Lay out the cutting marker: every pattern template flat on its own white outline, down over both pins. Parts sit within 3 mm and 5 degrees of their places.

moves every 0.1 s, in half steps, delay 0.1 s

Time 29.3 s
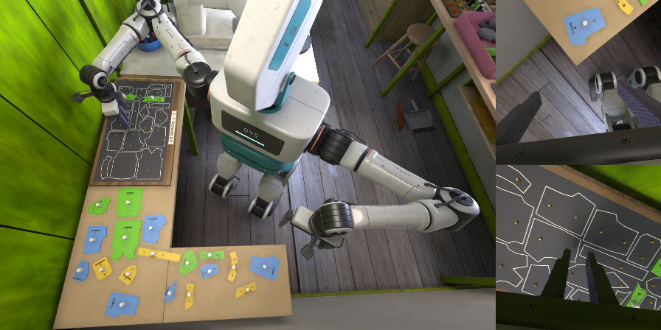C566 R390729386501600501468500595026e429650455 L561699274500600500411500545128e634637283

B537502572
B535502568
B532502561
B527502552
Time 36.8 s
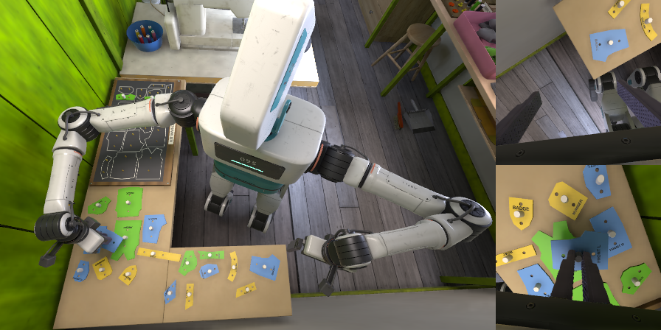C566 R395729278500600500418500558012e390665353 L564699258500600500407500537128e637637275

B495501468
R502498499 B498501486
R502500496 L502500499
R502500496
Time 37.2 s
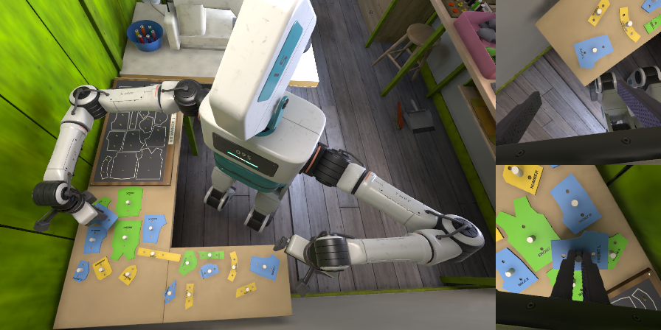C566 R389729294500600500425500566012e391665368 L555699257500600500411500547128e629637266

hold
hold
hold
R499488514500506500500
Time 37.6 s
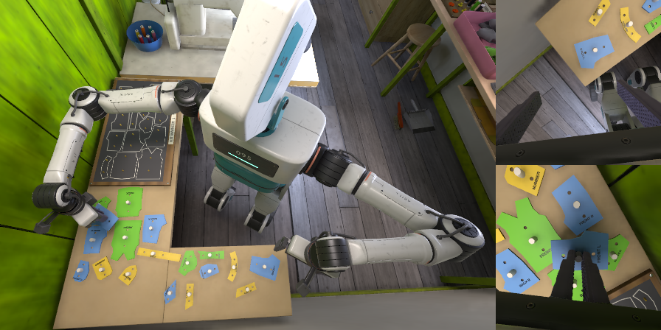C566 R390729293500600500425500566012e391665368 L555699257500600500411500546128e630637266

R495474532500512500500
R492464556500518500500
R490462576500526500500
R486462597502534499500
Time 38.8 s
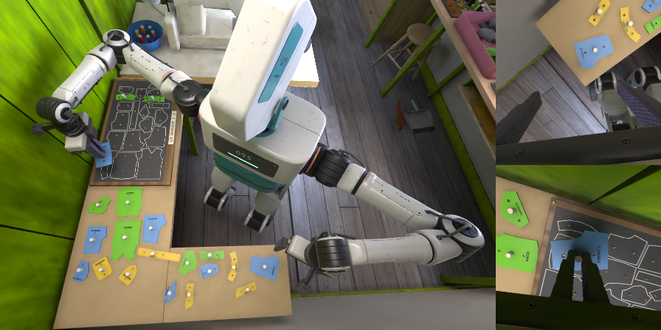C566 R381716352500600500487500599012e407656420 L555699257500600500411500546128e630637266

R488520595502532499500
R490532579503528500500
R491542562501522502500e537496529
R493550542500514500500e522504518
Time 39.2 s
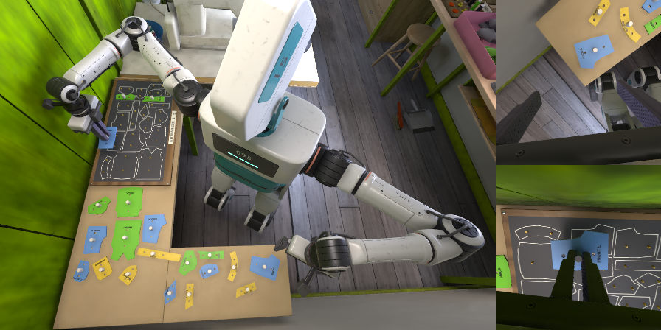C566 R379722372500600500511500599012e420653433 L555699257500600500411500546128e630637266

R496554529500510500500
R497550515
R499540508501502502500
R498522501
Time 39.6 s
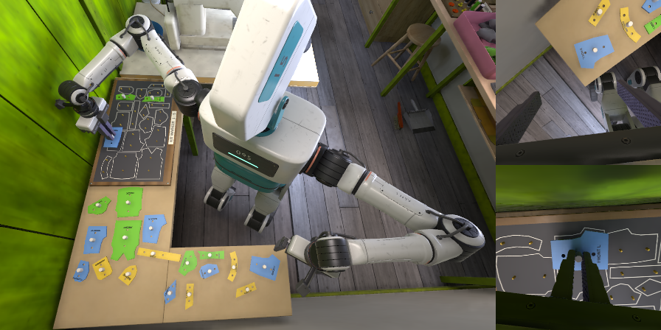C566 R378733377500600500517500599012e423653436 L555699257500600500411500546128e630637266

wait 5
R502500499
hold
hold
hold
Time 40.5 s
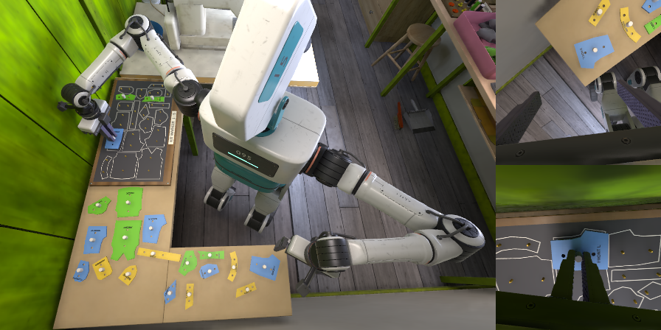C566 R378735377500600501517499599012e423653435 L555699257500600500411500546128e630637266

R499504498
R499510498
R500516500
R501516502
R500514500
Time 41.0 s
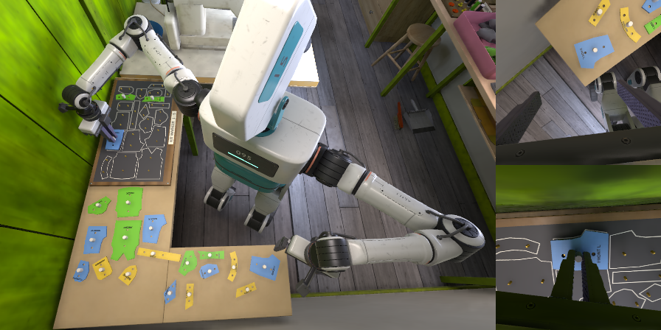C566 R378737377500600501517499599012e422653435 L555699257500600500411500546128e630637266

R500510500
R500506500
hold
hold
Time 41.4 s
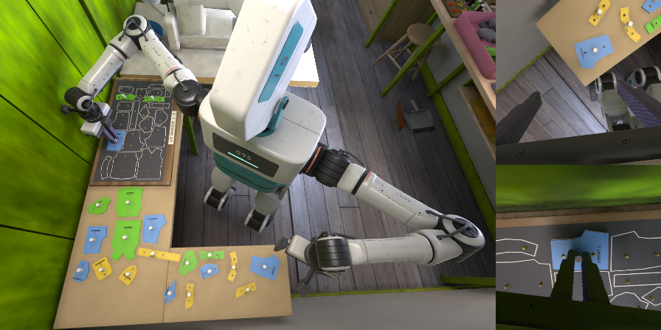C566 R378739377500600501517499599012e422653435 L555699257500600500411500546128e630637266

R500500500500500500514
hold
hold
hold
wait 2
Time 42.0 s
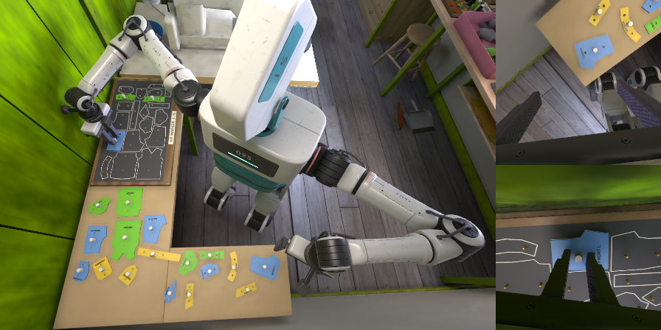C566 R378739377500600500517500599026e422653435 L555699257500600500411500546128e630637266

hold
R500496500
R499492498
R502478490
R507468476e495508497
R515468449
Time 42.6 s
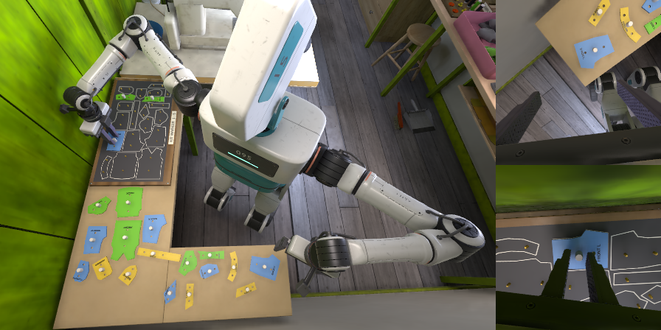C566 R378737376500600500517500599026e422652435 L555699257500600500411500546128e630637266

R522476423
R529484401
R535490385
R541496380
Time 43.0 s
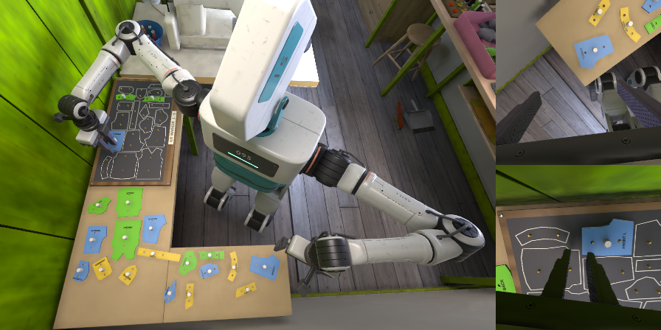C566 R382731361500600501517499599026e414654428 L555699257500600500411500546128e630637266

R543500382499500498500
R545500382
R548500385
R545506398
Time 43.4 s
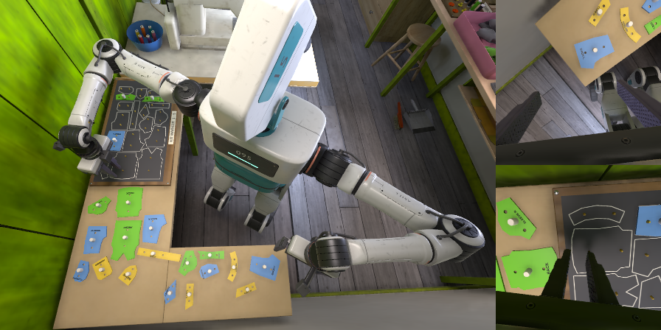C566 R392731334500600501517499599026e400658408 L555699257500600500411500546128e630637266

R541512412
R534520431
R523528450e489510449
R514534470e494504471
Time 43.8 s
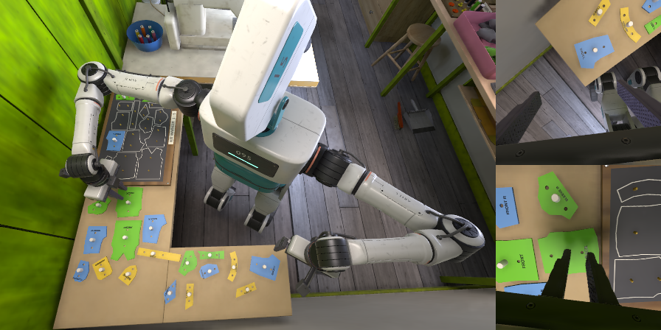C566 R402734313500600501517499598026e392663386 L555699257500600500411500546128e630637266

R507536484
R503534495
R502528499
R500516500
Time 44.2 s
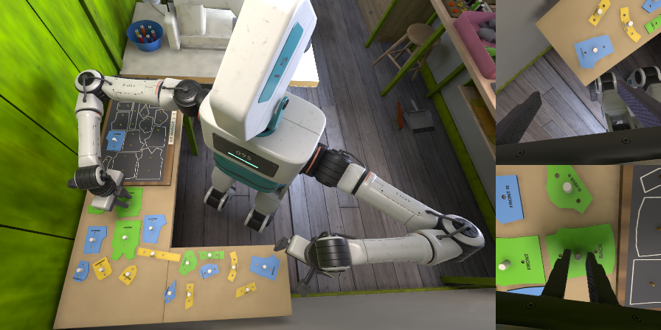C566 R403741310500600501517499598026e392664384 L555699257500600500411500546128e630637266

hold
hold
hold
R500498500500500500483
hold
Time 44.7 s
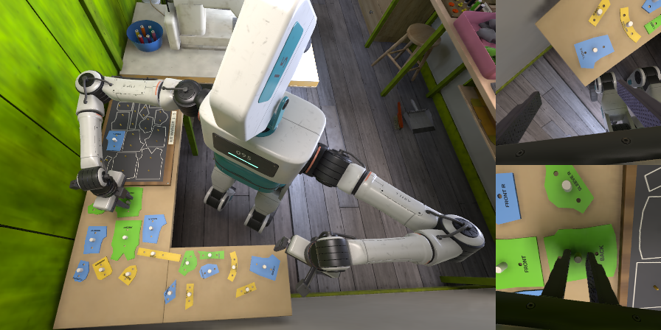C566 R403743310500600500517500599026e392665384 L555699257500600500411500546128e630637266

R500500500
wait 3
R500500500500500500496
R500496500
R500482500
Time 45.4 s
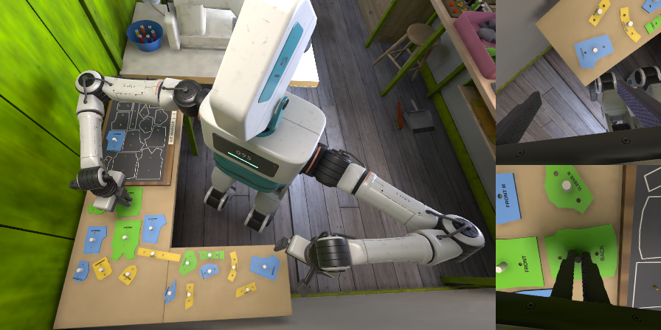C566 R403743310500600500517500599012e392665384 L555699257500600500411500546128e630637266

R500460500500504500500
R498448504500512500500
R498446510500522500500
R496456517500536500500
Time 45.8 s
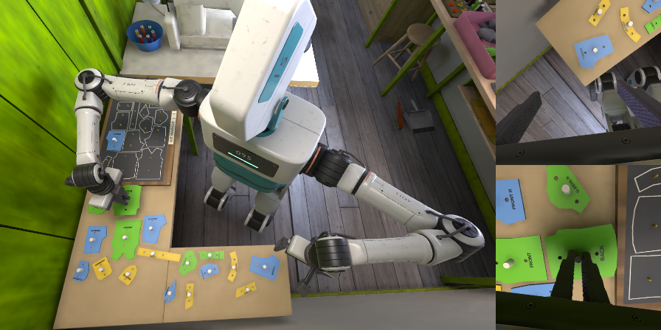C566 R403735310500600500521500598012e392663385 L555699257500600500411500546128e630637266

R493472524500550500500
R493488526500558500500
R493496529500566500500
R493500532502570499500
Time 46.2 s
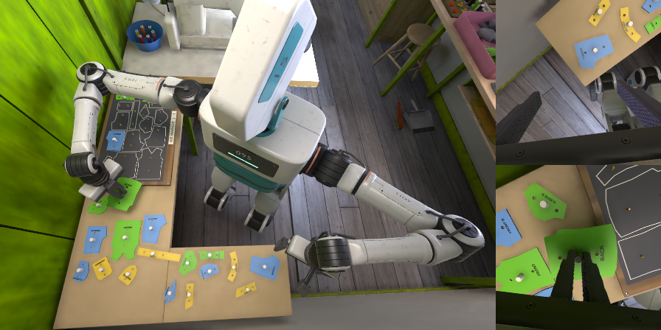C566 R402729315500600500554500584012e393661390 L555699257500600500411500546128e630637266

R493500532502570499500
R491500530500568500500
R491500530500568500500
R491500530500570500500
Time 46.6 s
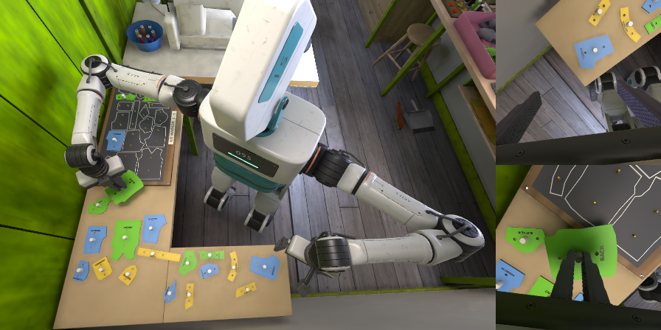C566 R400729322500600500589500545012e395660397 L555699257500600500411500546128e630637266

R491500530500570500500
R491500530500570500500
R491500530500570500500
R491498533500570500500
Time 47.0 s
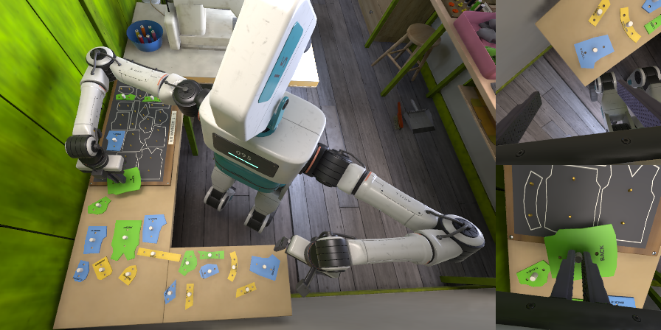C566 R398729329500600499600500493012e398659404 L555699257500600500411500546128e630637266

R491498533502570499500
R491500530502570499500
R491500530501570502500e514500527
R491500530501570502500e515500531
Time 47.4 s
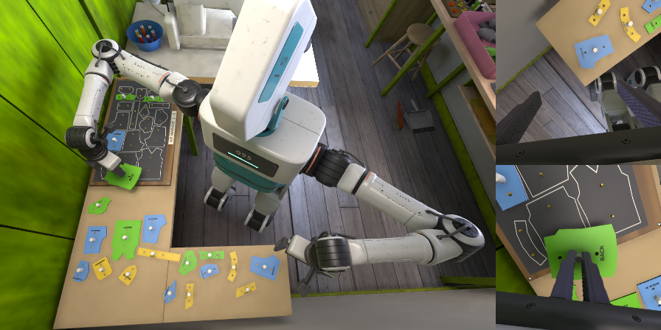C566 R396729336500600500582499443012e401657411 L555699257500600500411500546128e630637266

R491500530500570500500e516498529
R491500530500570500500e518496532
R493500532500570500500
R493500529500566500500
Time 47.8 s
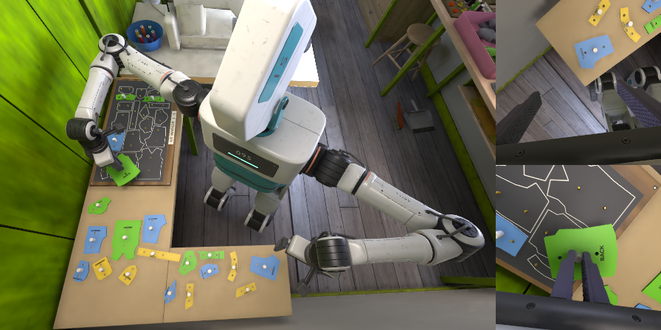C566 R394729343500600500542500409012e405657417 L555699257500600500411500546128e630637266

R493502526502560499500
R493508524502552499500
R495512519500542500500
R496514514500532500500
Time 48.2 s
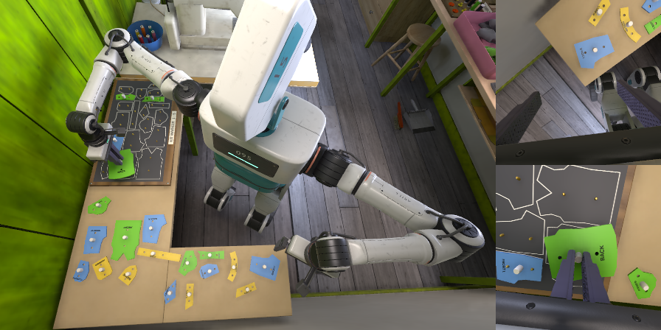C566 R393730349500600500496500400012e408656422 L555699257500600500411500546128e630637266

R498518510500522500500
R498518507501512502500
R500514503501506502500
R500510500
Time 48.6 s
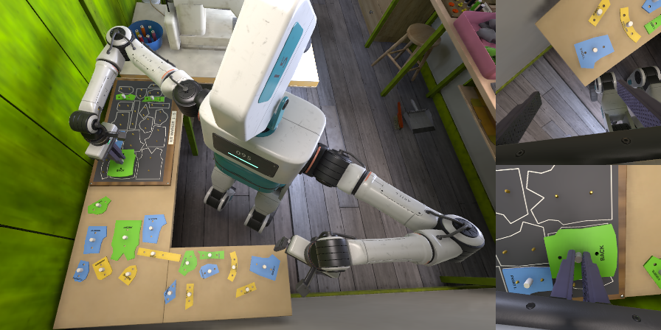C566 R392733351500600500478500402012e410655423 L555699257500600500411500546128e630637266

hold
hold
hold
R500506500500502500500
R500512500
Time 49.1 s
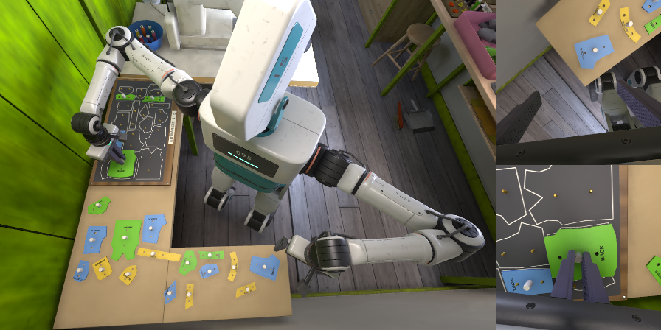C566 R392735351500600500477500403012e409655423 L555699257500600500411500546128e630637266

R500516500
R500516500
R500514500
R500512500
